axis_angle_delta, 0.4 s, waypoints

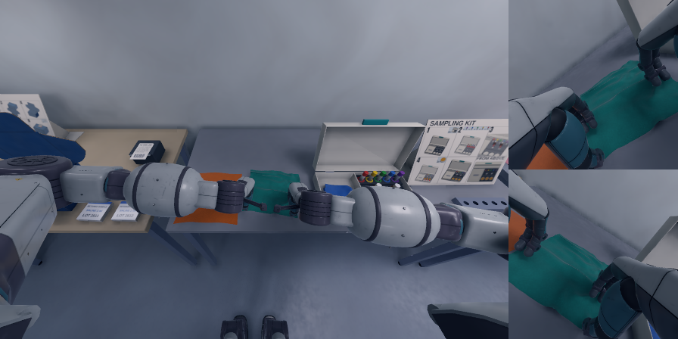R 471 -157 37, 1 0 -100, 99 -13 1, 41, tips 22 28 153, 30 89 154, 6 89 154. L 496 30 37, 1 0 -100, -99 16 -1, 41, tips 21 -27 153, 30 -89 154, 6 -89 154. Base. Head 0 50. Camera 136 0 670, 64 0 -77, 0 -100 0

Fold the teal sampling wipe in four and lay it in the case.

right position: -0.2 0.0 -0.5; rotation: -0.94 -0.05 0.33 0.2; gripper: 4.1; thumb: -0.1 -0.1 0.0; index: 0.0 0.1 0.1; middle: 0.0 0.0 0.1
left position: 0.1 0.0 -0.6; gripper: 4.0; thumb: 0.0 0.1 0.0; index: 0.0 0.0 0.0; middle: 0.0 -0.1 0.0
base: 0.0 0.0 0.0
head: -0.1 0.0
